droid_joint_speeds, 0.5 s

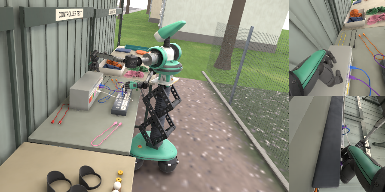R joints 44 9 -109 99 -56 -59 38, 317 210 878, 93 18 -32, -8 95 32, 0, tips 10 37 104, 18 57 108, 7 45 63, -10 44 56, -22 42 51. L joints 88 81 -87 82 123 -65 -31, 484 413 1040, -16 -26 -95, -87 50 1, 14, tips 17 -26 106, 17 -68 108, 6 -43 74, -10 -41 66, -21 -39 60. Torso joints 317. Base. Camera -731 2049 1646, 38 -85 -36, -88 -45 13

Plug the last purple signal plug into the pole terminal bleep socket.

[0.01, 0.01, 0.02, 0.04, 0.04, 0.00, -0.04, 1.00, 0.000, 0.000, 0.000, 0.000, 0.000, 0.000, 0.000, 0.000, 0.000, 0.000, 0.000, 0.000, 0.000, 0.000, 0.000, 0.00, 0.00, 0.00, 0.00, 0.00, 0.00, 0.00, 0.85, 0.000, 0.000, 0.000, 0.000, 0.000, 0.000, 0.000, 0.000, 0.000, 0.000, 0.000, 0.000, 0.000, 0.000, 0.000, 0.000, 0.000, 0.000, 0.000]
